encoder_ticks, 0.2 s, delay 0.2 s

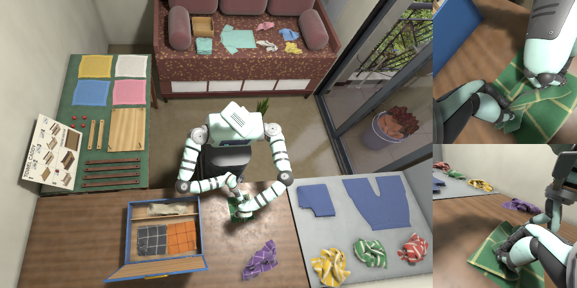R joints 77 38 -82 123 44 -81 137, 428 53 34, -3 45 -89, 99 14 3, 0, tips 10 36 103, 18 38 104, 3 44 106. L joints 106 28 -100 75 125 -77 -1, 529 33 33, -2 59 -81, -2 81 59, 0, tips 11 -29 106, 17 -40 105, 4 -41 106. Torso joints 164. Base. Camera 790 -307 1580, -44 13 -89, 10 99 9
2926,2485,1114,3452,2545,1131,3608,0,10,36,103,18,38,104,3,44,106,3255,2369,910,2907,3466,1169,2038,0,11,-29,106,17,-40,105,4,-41,106,164,0,0,2048

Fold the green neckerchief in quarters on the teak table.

2925,2489,1110,3454,2540,1135,3607,0,14,50,97,17,32,100,4,37,102,3254,2365,910,2903,3463,1172,2039,0,15,-51,98,16,-28,99,4,-34,102,164,0,0,2048
